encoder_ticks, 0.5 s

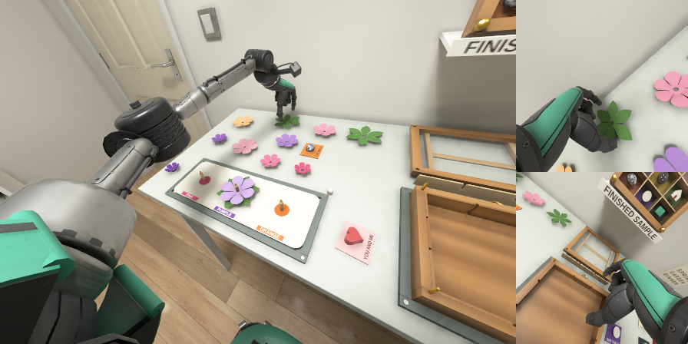R joints 125 73 -83 130 -101 86 -122, 481 -216 969, 0 0 -100, 100 -1 0, 57, tips 15 -2 124, 15 96 125, 6 43 74, -10 40 66, -22 39 59. L joints 104 37 -79 50 80 -59 6, 769 301 865, 0 -1 -100, -99 13 -1, 50, tips 15 -2 124, 15 -92 125, 6 -43 74, -10 -40 66, -21 -39 60. Torso joints 129. Base. Head 31 30. Camera 202 47 1164, 57 45 -69, 50 -86 -15
3476,2875,1099,3532,899,3022,661,57,15,-2,124,15,96,125,6,43,74,-10,40,66,-22,39,59,3237,2469,1148,2616,2957,1376,2112,50,15,-2,124,15,-92,125,6,-43,74,-10,-40,66,-21,-39,60,129,0,0,2048,2403,2386

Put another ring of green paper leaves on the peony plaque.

3476,2875,1099,3532,899,3023,661,57,15,-3,124,15,96,125,6,43,74,-10,40,66,-21,39,58,3204,2459,1153,2596,2959,1396,2094,50,15,-2,124,15,-92,125,6,-43,74,-10,-40,66,-21,-39,60,129,0,0,2048,2403,2386
